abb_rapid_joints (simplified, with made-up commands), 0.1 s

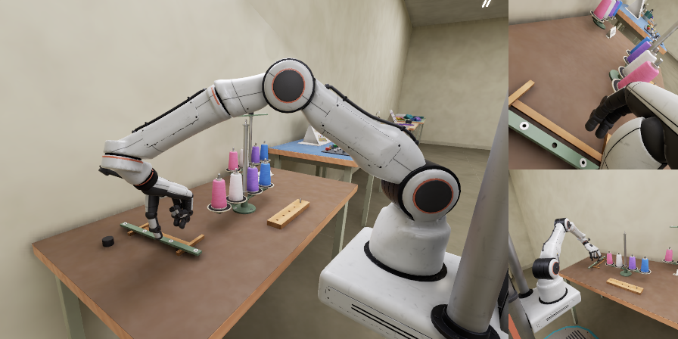R joints -35 49 70 -64 97 96, 656 256 62, -1 -3 -100, 20 -98 3, 62, tips 21 25 177, 34 108 178, 9 108 178, -14 57 94, -30 55 85. Torso joints 438. Base. Camera -11 640 458, 62 -73 -27, -76 -65 3
MoveAbsJ [-35.3,49.4,69.9,-64.4,96.8,96.2], v10, fine, tool0;
g_MoveTo 62.0;
Set_thumb [21.2,24.8,176.8];
Set_index [34.2,108.3,177.7];
Set_middle [9.3,107.9,177.8];
Set_ring [-13.9,57.1,94.1];
Set_little [-30.0,55.4,84.5];
Set_torso [437.5];
Set_base [0.0,0.0,0.0];

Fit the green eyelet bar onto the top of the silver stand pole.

MoveAbsJ [-35.0,51.5,67.2,-63.6,95.8,95.2], v150, fine, tool0;
g_MoveTo 62.4;
Set_thumb [21.3,24.9,176.8];
Set_little [-30.4,55.2,84.8];
Set_base [0.1,0.1,0.0];
